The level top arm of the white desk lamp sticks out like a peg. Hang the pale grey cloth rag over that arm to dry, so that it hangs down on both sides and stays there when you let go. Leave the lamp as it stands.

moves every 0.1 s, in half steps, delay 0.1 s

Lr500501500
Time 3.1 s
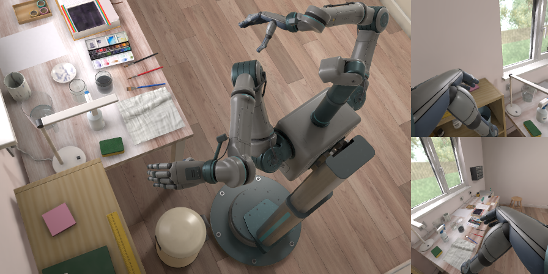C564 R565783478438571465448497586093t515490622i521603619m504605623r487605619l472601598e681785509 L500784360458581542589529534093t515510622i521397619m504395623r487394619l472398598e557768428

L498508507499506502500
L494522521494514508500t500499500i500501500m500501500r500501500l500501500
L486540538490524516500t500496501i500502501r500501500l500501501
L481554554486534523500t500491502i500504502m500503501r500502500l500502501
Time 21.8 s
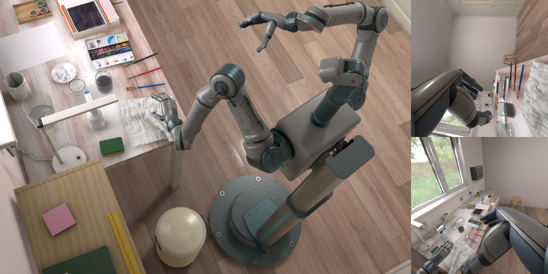C564 R565783478438571465448497586093t515490622i521603619m504605623r487605619l472601598e681785509 L488873458430556545478542412055t515488623i521420624m504418624r487418621l471416606e543778429

L506540492478526511500l501497499
L508540491478526511500m500499500
L507540494478524511500
L505540496478524511500
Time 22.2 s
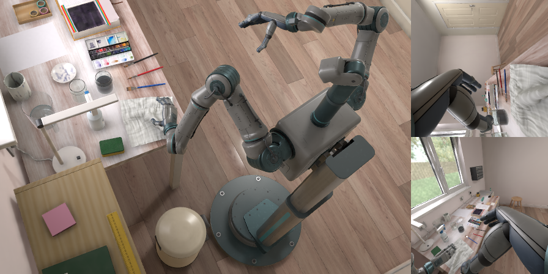C564 R565783478438571465448497586093t515490622i521603619m504605623r487605619l472601598e681785509 L490882456435558549457525413066t515493622i521412623m504412622r487412620l472411604e540784432

L505540496478526511500
L505542494479522508500
L503542495487514506500
L503544497493508504500
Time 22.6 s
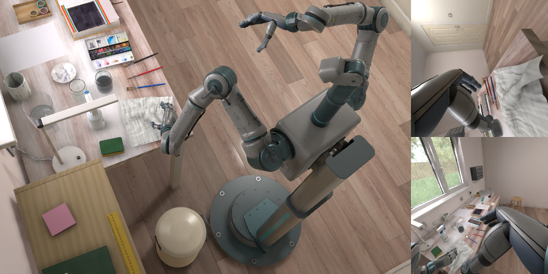C564 R565783478438571465448497586093t515490622i521603619m504605623r487605619l472601598e681785509 L491891456439561551441508420066t515493622i521412623m504412623r487411620l472411604e539789435

L503546497496504501500
L501546498
L502540499
L500528500
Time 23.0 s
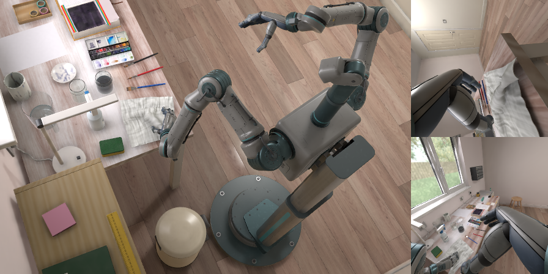C564 R565783478438571465448497586093t515490622i521603619m504605623r487605619l472601598e681785509 L491902455440562551437504422066t515493622i521412623m504412623r487411620l472411604e535797436

hold
L502502499
hold
L500500500
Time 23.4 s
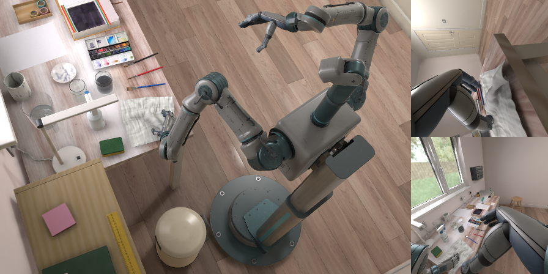C564 R565783478438571465448497586093t515490622i521603619m504605623r487605619l472601598e681785509 L492905455440562551437504422066t515493622i521412623m504412623r487411620l472411604e534799436

L498506501
L498518501
L500528500
L500536500
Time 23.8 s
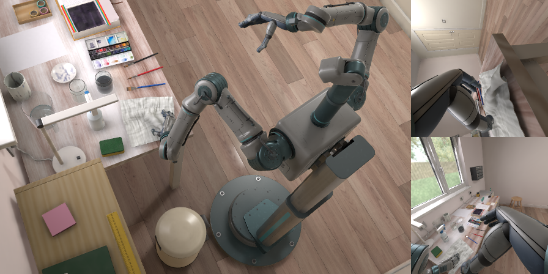C564 R565783478438571465448497586093t515490622i521603619m504605623r487605619l472601598e681785509 L491907455440562551437504422066t515493622i521412623m504412623r487411620l472411604e533801436

L500534500
L499526498
L500520500
L500518500
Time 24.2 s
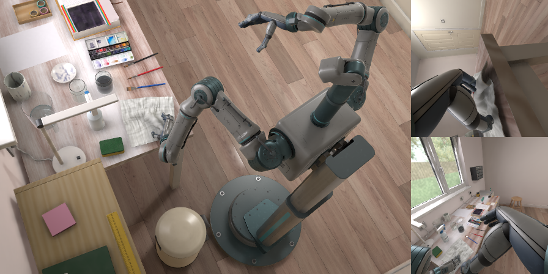C564 R565783478438571465448497586093t515490622i521603619m504605623r487605619l472601598e681785509 L491914455440562551437504422066t515493622i521412623m504412623r487411620l472411604e530807435

L499514498t500496500i500503500m500501500r500507500l500506502
L497510497501500498500t502492500i501506501m500502500
L496508495t503487499i502509501m500504500
L494508493503500497500t504487499
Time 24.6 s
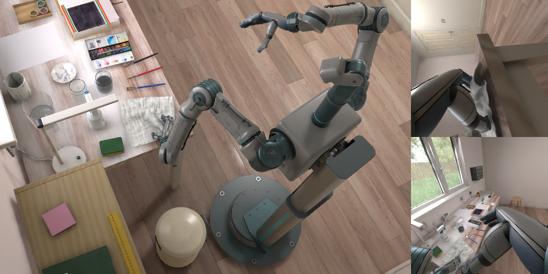C564 R566783478438571465448497586093t515490622i521603619m504605623r487605619l472601598e681785509 L491916455440561552437506422065t512492622i519411622m504413623r487416620l472415606e529809435

L494508493503500497500t504490499
L494510493503500495500t504493500i501507500m500502500r500501500l500501500
L496510493503500495500i501507500m500502500r500502500l500502500
L496508493503500495500t505495500i501507500m500503500r500503500
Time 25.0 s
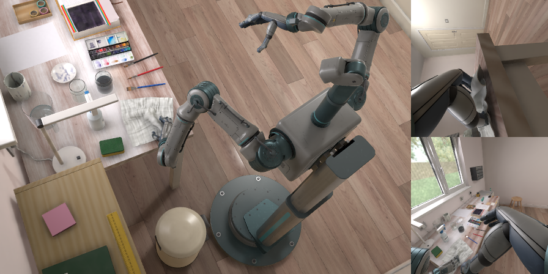C564 R566783478438571465448497586093t515490622i521603619m504605623r487605619l472601598e681785509 L490916454442561554438510422050t511481621i519416623m504416623r487418620l472417606e527810433

L494508495t505496500i501507500m500503500r500504500l500503501
L494508493501502498500t505496500i501507500m500503500l500503501
L494508493501502498500m500503500r500503500l500503501
L494508493501500498500t505497500i501507500m500503500r500503500l500503501
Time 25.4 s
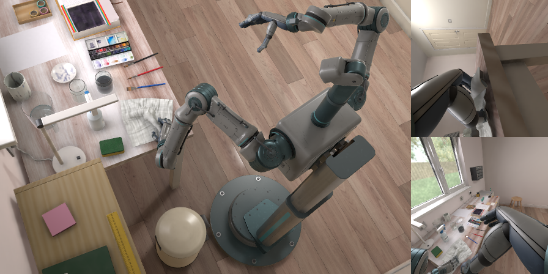C564 R566783478438571465448497586093t515490622i521603619m504605623r487605619l472601598e681785509 L490916453443561556438513423041t510476620i519421623m504419623r487422620l472420607e526811431

L494508495t505496499i501508499m500505499r500505500l500504501
L494508495t505496499i501509499m500505499r500505500l500505501
L494506493t505495499i501509499m500505499r500505500l500505500
L496506493t505496500i502508499l500504500
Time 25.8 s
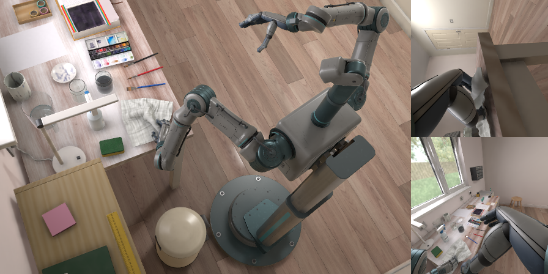C564 R566783478438571465448497586093t515490622i521603619m504605623r487605619l472601598e681785509 L489916452444560556438514423033t511472619i519424623m504424622r487427620l473425608e525812430

L496506493i502508499m500503500r500503500
L496506493t504498500l500502500
L495506491t503498500i501508499m500502500r500502500l500502500
L495508491t503498500m500502500r500502500
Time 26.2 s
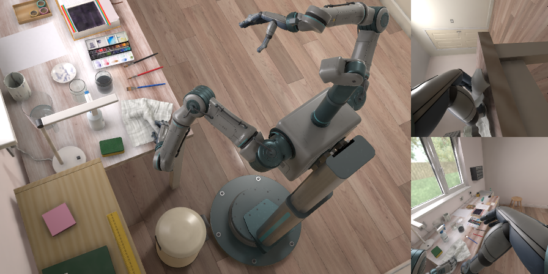C564 R566783478438571465448497586093t515490622i521603619m504605623r487605619l472601598e681785509 L488916451444560557438514423025t513468619i520427622m504428622r487431620l473429608e524812429

L495508491i501508500l500502500
L495506491t502499501m500502501r500502500l500502500
L496506493m500502500
L496506493t502499500i501509499m500503500r500503500l500503500
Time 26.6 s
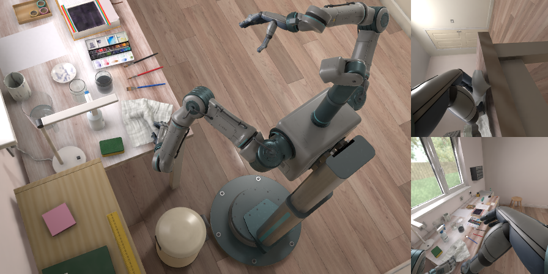C564 R566783478438571465448497586093t515490622i521603619m504605623r487605619l472601598e681785509 L487916450444560557438515423020t514464618i520428623m504430622r487433620l473431608e523812429

L496506493t502498500i501510499m500503500r500503500l500503500
L496508493m500503500r500503500l500503500
Lt501498500i501509499r500503500l500502500
Lt501498500i501510499m500503500l500503500
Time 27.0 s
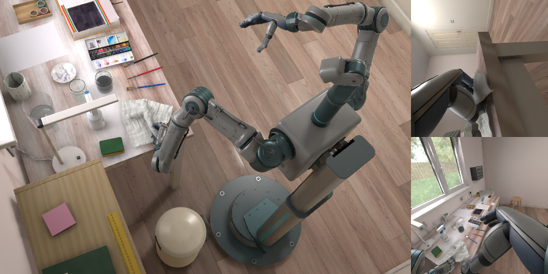C564 R566783478438571465448497586093t515490622i521603619m504605623r487605619l472601598e681785509 L486916449444560557438515423015t515462618i520431623m504433622r487436620l473434608e523812428

Lt501498500r500502500
Lt501497500i501510498m500503500r500502500l500503500
Lt501497500i501511498m500503500r500503500l500503500
Lt501497500
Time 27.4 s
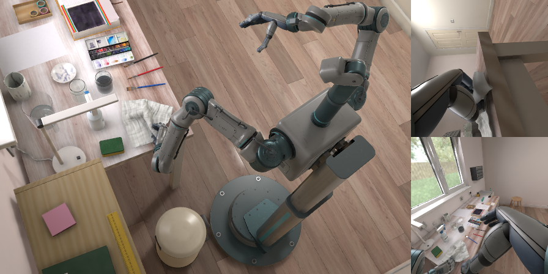C564 R566783478438571465448497586093t515490622i521603619m504605623r487605619l472601598e681785509 L486916449444560557438515423010t515460618i520433623m504436622r488438620l473437608e523813428

Li501510498r500502500l500502500
Lt501498499i501510498m500502499r500502500l500502500
Li501511498r500502500
L498508494t501491497i501515497m500504499
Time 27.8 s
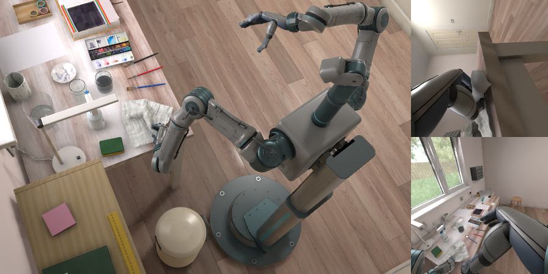C564 R566783478438571465448497586093t515490622i521603619m504605623r487605619l472601598e681785509 L486915449444560557438515423005t516457618i520435623m504439622r488442620l473440608e523813428

Lt502484492i501519495m500506498
L498506494t502484492i501518495r500501500l500501500
Lt502485492i500517494m500505498r500502500l500502500
L499506496i500518494
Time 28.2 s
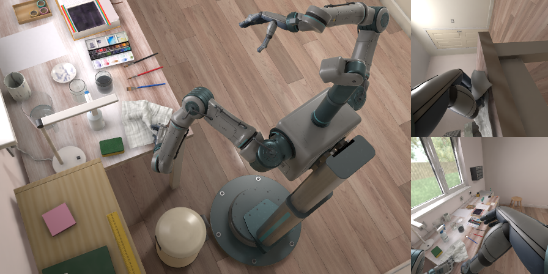C564 R566783478438571465448497586093t515490622i521603619m504605623r487605619l472601598e681785509 L486915449444560557438515423000t517452617i521439622m504443621r488443620l473441608e523812428

Lm501505499r500502500l500502500
L499504496
hold
Lt501486492r500501500l500501500
hold
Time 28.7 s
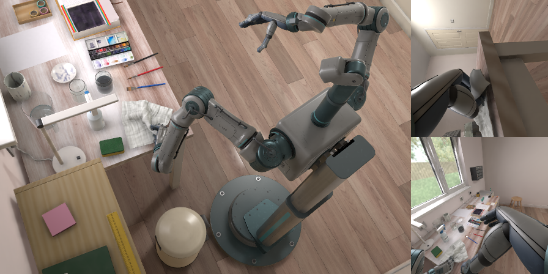C564 R565783478438571465448497586093t515490622i521603619m504605623r487605619l472601598e681785509 L486915449444560557438515423000t517452617i522439622m505444621r488446620l473444607e523812428

L499504496
L499500496m500505498
L499492498
L500482500t501485492
L500470500500500500500t500488494i498516495r500501500l500501500
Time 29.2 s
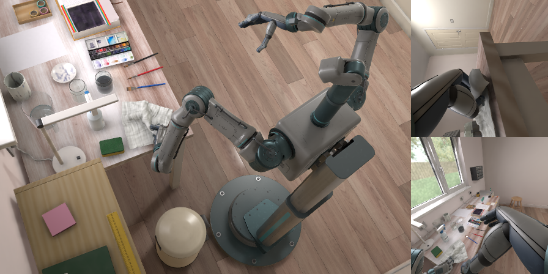C564 R565783478438571465448497586093t515490622i521603619m504605623r487605619l472601598e681785509 L486914449444561556438514423000t518452617i522440622m505444621r488446620l473444607e523811428

L501464502502498499500t499495499i498511497m500501500
L497456505505492496500t499499500i498510497
L495444506512486492500t499498500r500501500l499501500
L494436508518480490500e510458493
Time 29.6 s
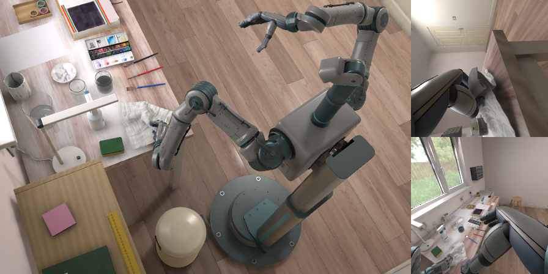C564 R565783478438571465448497586093t515490622i521603619m504605623r487605619l472601598e681785509 L486905449443560555442517421000t517453618i521441622m504444622r488447620l473445607e525804429

L493432511520476490500t500496499e515454494
L493428512520476490500e519452492
L493428512520476490500
L491428513522474489500
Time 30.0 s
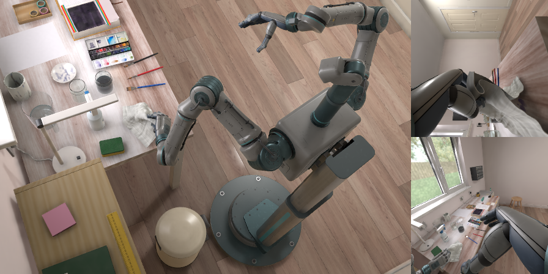C564 R565783478438571465448497586093t515490622i521603619m504605623r487605619l472601598e681785509 L484889451438557553458533415000t516454619i521442622m504444622r488447620l472446607e529793427

L491426513522474491500
L491428511521476492500
L490426509522476489500
L492426509522474489500
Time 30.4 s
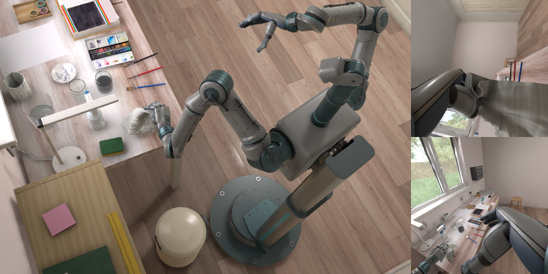C564 R565783478438571465448497586093t515490622i521603619m504605623r487605619l472601598e681785509 L482873454432554550478549416000t516455619i521442622m504444622r488447620l472446607e535782425

L492426507522474489500
L491426505520476490500
L490428503520476490500
L490428501520476490500
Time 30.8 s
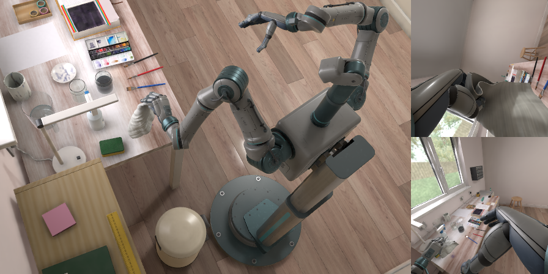C564 R565783478438571465448497586093t515490622i521603619m504605623r487605619l472601598e681785509 L479856455428553544498563422000t516455619i521442622m504444622r488448620l472446607e545771422

L490432501520478490500
L492446502515480494500
L494460502511486495500
L498478501507492496500
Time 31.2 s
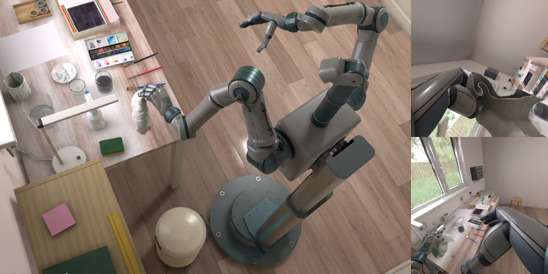C564 R565783478438571465448497586093t515490622i521603619m504605623r487605619l472601598e681785509 L478843455424552539515572432000t516455619i521442622m504444622r488448620l472446607e555762416

L498490501
hold
hold
hold
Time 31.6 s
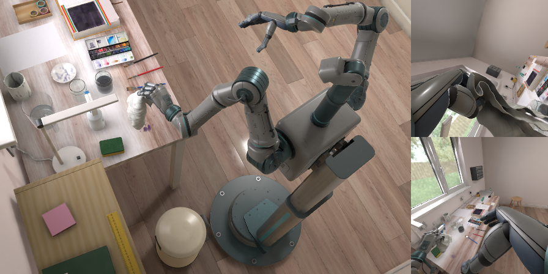C564 R565783478438571465448497586093t515490622i521603619m504605623r487605619l472601598e681785509 L477841455424552539517573434000t516455619i521442622m504444622r488448620l472446607e557760414

hold
hold
hold
hold
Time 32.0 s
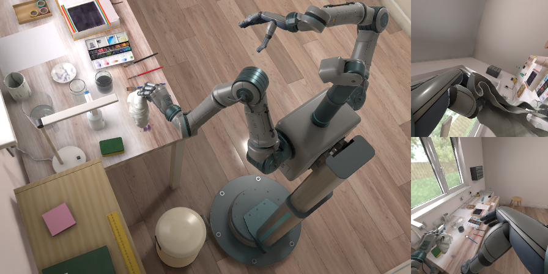C564 R565783478438571465448497586093t515490622i521603619m504605623r487605619l472601598e681785509 L477841455424552539517573434000t516455619i521442622m504444622r488448620l472446607e557760414

hold
hold
hold
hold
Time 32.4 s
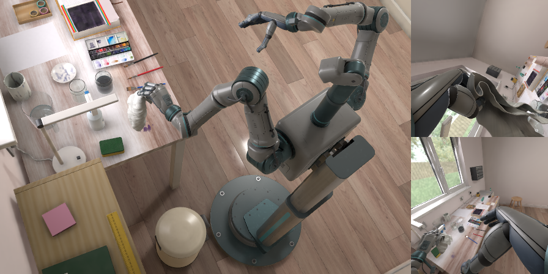C564 R565783478438571465448497586093t515490622i521603619m504605623r487605619l472601598e681785509 L477841455424552539517573434000t516455619i521442622m504444622r488448620l472446607e557760414

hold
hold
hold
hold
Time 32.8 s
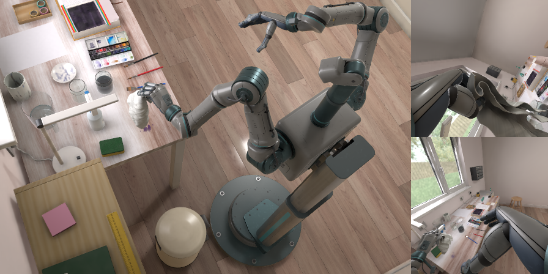C564 R565783478438571465448497586093t515490622i521603619m504605623r487605619l472601598e681785509 L477841455424552539517573434000t516455619i521442622m504444622r488448620l472446607e557760414

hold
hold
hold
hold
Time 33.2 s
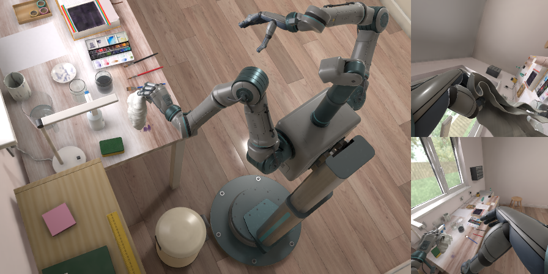C564 R565783478438571465448497586093t515490622i521603619m504605623r487605619l472601598e681785509 L477841455424552539517573434000t516455619i521442622m504444622r488448620l472446607e557760414

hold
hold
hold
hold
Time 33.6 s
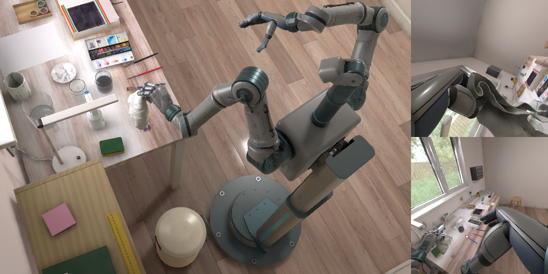C564 R565783478438571465448497586093t515490622i521603619m504605623r487605619l472601598e681785509 L477841455424552539517573434000t516455619i521442622m504444622r488448620l472446607e557760414

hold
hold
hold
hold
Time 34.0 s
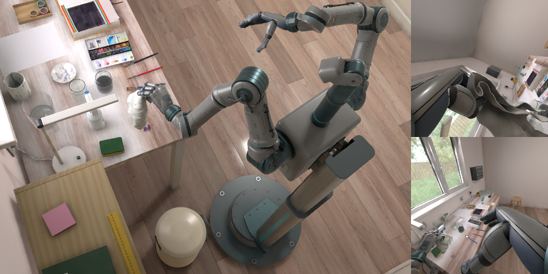C564 R565783478438571465448497586093t515490622i521603619m504605623r487605619l472601598e681785509 L477841455424552539517573434000t516455619i521442622m504444622r488448620l472446607e557760414

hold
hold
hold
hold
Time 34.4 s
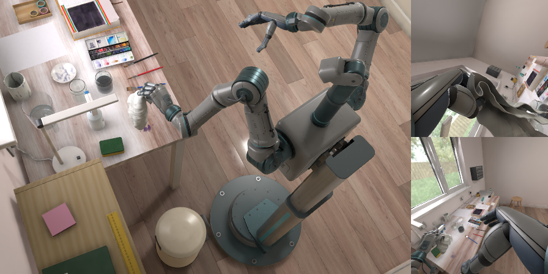C564 R565783478438571465448497586093t515490622i521603619m504605623r487605619l472601598e681785509 L477841455424552539517573434000t516455619i521442622m504444622r488448620l472446607e557760414

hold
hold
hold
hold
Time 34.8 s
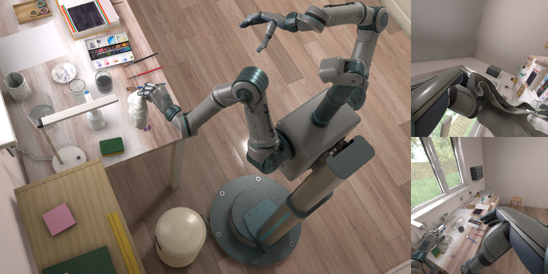C564 R565783478438571465448497586093t515490622i521603619m504605623r487605619l472601598e681785509 L477841455424552539517573434000t516455619i521442622m504444622r488448620l472446607e557760414

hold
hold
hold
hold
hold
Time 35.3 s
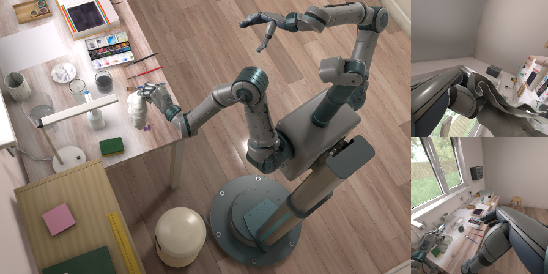C564 R565783478438571465448497586093t515490622i521603619m504605623r487605619l472601598e681785509 L477841455424552539517573434000t516455619i521442622m504444622r488448620l472446607e557760414

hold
L503482497502498499500
L505458494504496499500
L499430496505492496500e568476490
L488412502509488495500e578478489
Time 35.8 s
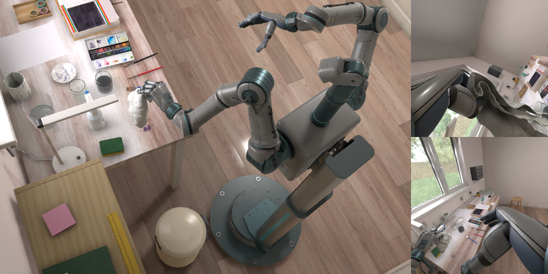C564 R565783478438571465448497586093t515490622i521603619m504605623r487605619l472601598e681785509 L477835454424552538519574436000t516455619i521442622m504444622r488448620l472446607e561758412

L466410519511488495500e554484480
L445420533511488495500t500494498e520492482
L428436540511488495500t500493497i500509497m500502499
L417446544511488495500t501490496i499511497m500503499
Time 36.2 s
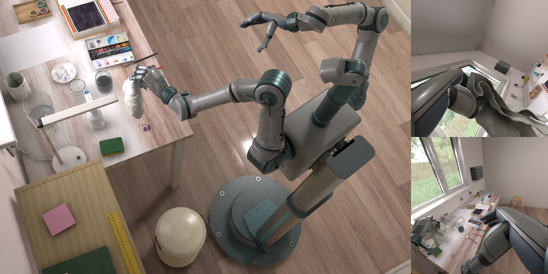C564 R565783478438571465448497586093t515490622i521603619m504605623r487605619l472601598e681785509 L469816459422552535528578444000t516455619i521442622m504444622r488448620l472446607e572754409

L410454535509488495500t501487494i499512496m500504499
L406454520509486495500t502485492i499514495m500504498
L403460498509486495500t502482491i499516495m500505498r500501500l500501500
L402466479509488495500t503480489i499518494m500506497
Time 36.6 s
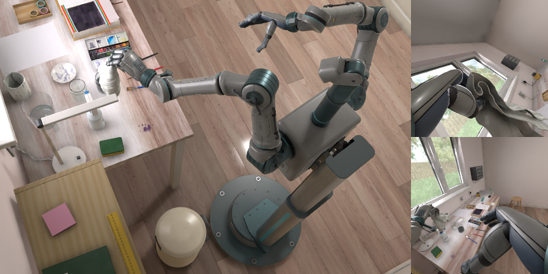C564 R565783478438571465448497586093t515490622i521603619m504605623r487605619l472601598e681785509 L449806465422554531536580453000t516454619i521442622m504445622r488448620l472446607e563756410

L401470463510488497500
L406476451510488497500
L415482440509488495500
L427488432507490496500
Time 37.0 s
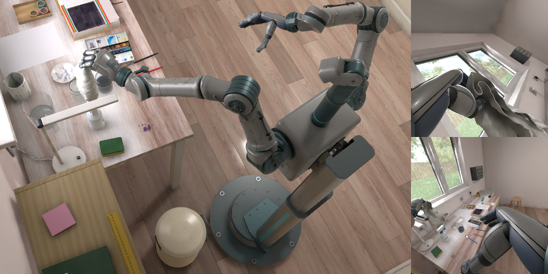C564 R565783478438571465448497586093t515490622i521603619m504605623r487605619l472601598e681785509 L428799457421554528543582462000t516454619i520442622m504445622r488448620l472446607e550760406

L458500421506494498500
L489510414502498499500
L511512417t503483491i500516495m501505498e511488459
L523508422t501491496i500511497m501502499e522484483
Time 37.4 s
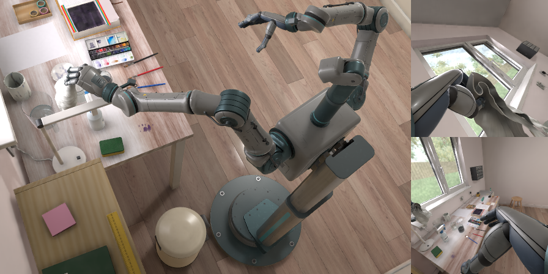C564 R565783478438571465448497586093t515490622i521603619m504605623r487605619l472601598e681785509 L421800439421555527546582466000t516454619i520442622m504445622r488448620l472446607e544761395

L529504429t501493497i500510497e530482497
L529504431499500498500t500494497i499509497r500501500e530484503
L530512433t501491496i499511497m500503499e527490513
L529524435t501488495i499512496m500504499e517496522
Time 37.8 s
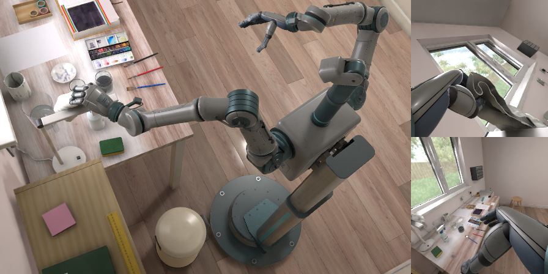C564 R565783478438571465448497586093t515490622i521603619m504605623r487605619l472601598e681785509 L427801423421556527546582466000t516455619i521442622m505445622r488449620l472447607e549757393

L526538440499498498500t501491496i500511497m500503499e503504532
L521548452t501488494i500512496e491510540
L513554467t502485493i499514495m500504498e479520550
L508558479499500498500t501487494i499513496e472524540
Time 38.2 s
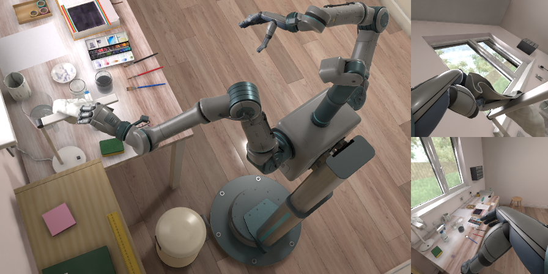C564 R565783478438571465448497586093t515490622i521603619m504605623r487605619l472601598e681785509 L433810411422556527547581466000t517455619i522442622m504445622r488449620l472447607e551757399

L503560491t501490496i499511497m500503499e470522519
L503560495t500494498i500510497m500502499
L500554500498500499500
L497548503497500497500l500501500
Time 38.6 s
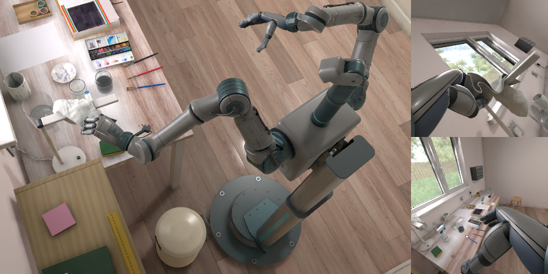C564 R565783478438571465448497586093t515490622i521603619m504605623r487605619l472601598e681785509 L433823409423557527548581466000t516455619i522442622m504445622r488449620l472447607e545762405

L497544505499500496500
L498544507499500496500
L496538507
L497532505499500498500
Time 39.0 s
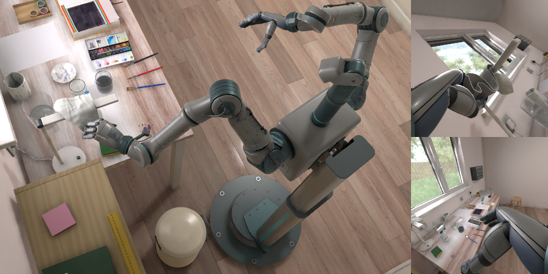C564 R565783478438571465448497586093t515490622i521603619m504605623r487605619l472601598e681785509 L433832410424559526550579465000t516455620i522443622m504445622r488449620l472447607e539766406

L499520502
hold
hold
hold
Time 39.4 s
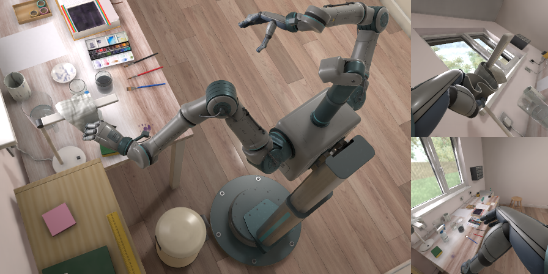C564 R565783478438571465448497586093t515490622i521603619m504605623r487605619l472601598e681785509 L432836411424560526550579465000t516455620i522443622m504445622r488449620l472447607e537768406

L500500500
hold
hold
hold
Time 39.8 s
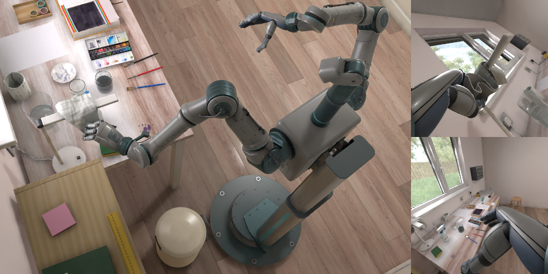C564 R565783478438571465448497586093t515490622i521603619m504605623r487605619l472601598e681785509 L432836411424560526550579464000t516455620i522443622m504445622r488449620l472447607e537768406

hold
hold
L501482496
L502464493501500502500
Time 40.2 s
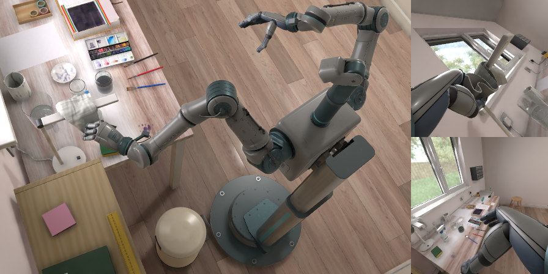C564 R565783478438571465448497586093t515490622i521603619m504605623r487605619l472601598e681785509 L432836411424560526550579464000t516455620i522443622m504445622r488449620l472447607e537768406

L503446491
L503436491501500504500
L499428498
L495430510501500504500
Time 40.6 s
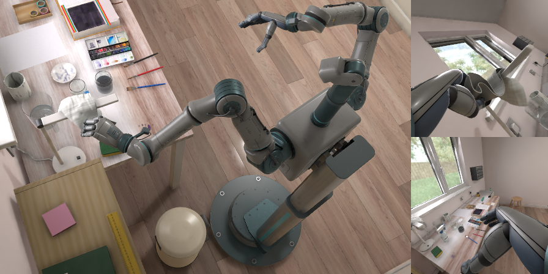C564 R565783478438571465448497586093t515490622i521603619m504605623r487605619l472601598e681785509 L433823409423558526549580465000t516455620i522443622m504445622r488449620l472447607e542764405

L488432524502500506500
L483436534
L478444544501500504500
L476454553501500504500
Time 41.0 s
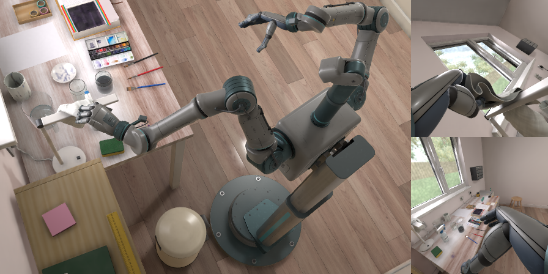C564 R565783478438571465448497586093t515490622i521603619m504605623r487605619l472601598e681785509 L430808415421556527546582466000t516455620i522443622m504445622r488449620l472447607e549760406

L473478558
L472494561
L474508554t501491496i499510497
L480516544t500493497i499509497
